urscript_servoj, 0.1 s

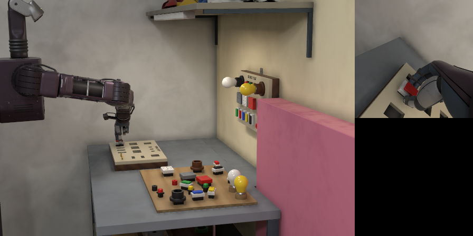R joints 80 0 -105 73 89 -35 -9, 475 203 60, 1 0 -100, 16 99 1, 20, tips 13 22 105, 19 55 105, 5 54 106, -9 36 47, -18 35 43. Torso joints 711. Base. Camera -125 -1904 564, 38 91 -18, 92 -39 -2
servoj([1.3929, 0.0008, -1.8320, 1.2762, 1.5566, -0.6178, -0.1587])
rq_move(193)
set_thumb([0.013, 0.022, 0.105])
set_index([0.019, 0.055, 0.105])
set_middle([0.005, 0.054, 0.106])
set_ring([-0.009, 0.036, 0.047])
set_little([-0.018, 0.035, 0.043])
set_torso([0.711])
set_base([0.000, 0.000, 0.0000])

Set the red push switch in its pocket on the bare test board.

servoj([1.3796, -0.0051, -1.8310, 1.2568, 1.5644, -0.6206, -0.1784])
rq_move(240)
set_thumb([0.014, 0.033, 0.102])
set_index([0.019, 0.050, 0.104])
set_middle([0.005, 0.048, 0.103])
set_ring([-0.009, 0.036, 0.046])
